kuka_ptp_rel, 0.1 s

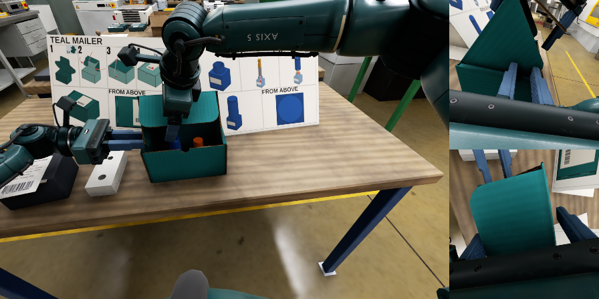R joints 114 13 -103 86 -82 61 -21, 528 57 164, 36 30 -88, 92 3 39, 97. L joints 53 50 -54 84 -34 62 -82, 514 132 117, 5 -99 -13, -100 -5 -1, 23. Torso joints 271. Base. Camera 112 -12 408, 76 -11 -65, -14 -99 0

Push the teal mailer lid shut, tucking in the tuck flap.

R: PTP_REL {A1 0.19, A2 0.15, A3 0.88, A4 -0.27, A5 1.95, A6 1.46, A7 -0.40}
R: GRIP(98.7)
L: GRIP(22.0)
